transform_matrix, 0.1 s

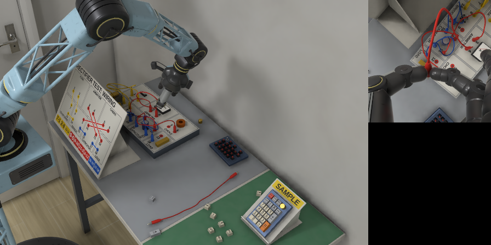R 650 -68 233, -28 31 -91, 82 57 -5, 3, tips 0 -16 159, 30 94 177, 0 10 161, -30 94 176. Base. Camera -204 -1207 1358, 49 58 -65, 76 -64 1
matrix: -0.505 0.817 -0.278 0.650 0.756 0.574 0.314 -0.068 0.416 -0.052 -0.908 0.233; gripper: 0.003; thumb: 0.000 -0.016 0.159; index: 0.030 0.094 0.177; middle: 0.000 0.010 0.161; ring: -0.030 0.094 0.176
base: 0.000 0.000 0.000

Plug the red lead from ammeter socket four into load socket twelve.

matrix: -0.539 0.765 -0.352 0.650 0.647 0.644 0.409 -0.062 0.540 -0.008 -0.842 0.213; gripper: 0.000; thumb: 0.000 0.005 0.144; index: 0.030 0.095 0.176; middle: 0.000 -0.020 0.138
